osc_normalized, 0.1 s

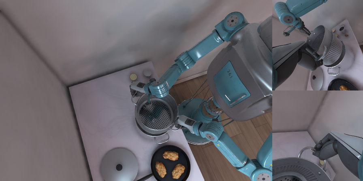R 594 -162 313, 21 0 -98, 52 -85 11, 0, tips 15 39 123, 21 47 124, 4 41 122. L 430 92 312, 21 1 -98, -52 85 -10, 0, tips 15 -36 123, 20 -43 123, 5 -43 123. Base. Camera 716 214 1380, -12 -34 -93, -94 35 0

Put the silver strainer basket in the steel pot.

[0.003, -0.004, -0.045, 0.000, 0.000, 0.000, 1.00, 0.000, 0.000, 0.000, 0.000, 0.000, 0.000, 0.000, 0.000, 0.000, 0.005, -0.004, -0.044, 0.003, -0.009, 0.000, 1.00, 0.000, 0.000, 0.000, 0.000, 0.000, 0.000, 0.000, 0.000, 0.000, 0.000, 0.000, 0.000]
